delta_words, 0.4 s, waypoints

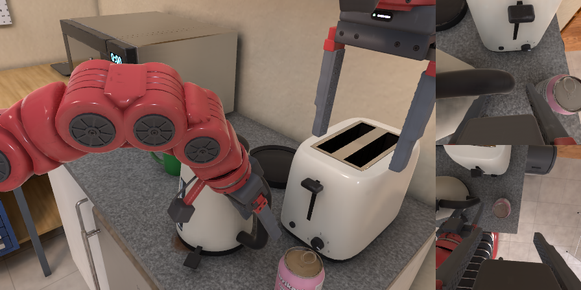R 154 167 304, 0 100 0, 65 0 -76, 80. L 78 375 395, 41 87 26, 64 -7 -77, 54. Camera 490, 1 50 86, 100 -3 0

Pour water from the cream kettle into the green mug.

R right 0 L right 12 down 14 away 9 tipright 1
